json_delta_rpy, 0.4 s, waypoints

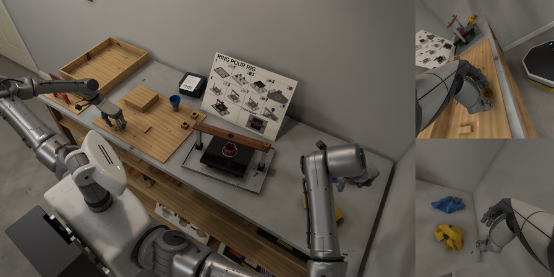R 567 -520 1203, 1 0 -100, 89 -45 1, 46, tips 14 20 134, 25 82 135, 6 82 135, -11 43 71. L 413 487 892, 0 0 -100, -36 93 0, 38, tips 14 -24 134, 25 -78 135, 7 -79 135, -11 -43 71. Base. Camera -76 -501 2002, 49 41 -77, 63 -77 0

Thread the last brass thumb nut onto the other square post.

{"right": {"position": {"x": -0.1, "y": 0.0, "z": 0.1}, "rotation": {"roll": 0.1, "pitch": 0.0, "yaw": 0.0}, "thumb": {"thumb_x": -0.1, "thumb_y": -0.3, "thumb_z": 0.0}, "index": {"index_x": -0.3, "index_y": -0.6, "index_z": 0.5}, "middle": {"middle_x": 0.0, "middle_y": 0.2, "middle_z": 0.0}, "ring": {"ring_x": -0.2, "ring_y": -0.1, "ring_z": -0.5}}, "left": {"position": {"x": -0.3, "y": 0.0, "z": -7.9}, "rotation": {"roll": 0.1, "pitch": -0.1, "yaw": 0.0}, "grip": 0.32, "thumb": {"thumb_x": 0.2, "thumb_y": -6.6, "thumb_z": -0.9}, "index": {"index_x": 0.0, "index_y": 3.5, "index_z": 0.0}, "middle": {"middle_x": 0.0, "middle_y": 3.0, "middle_z": 0.0}, "ring": {"ring_x": 0.0, "ring_y": -0.2, "ring_z": -1.5}}}
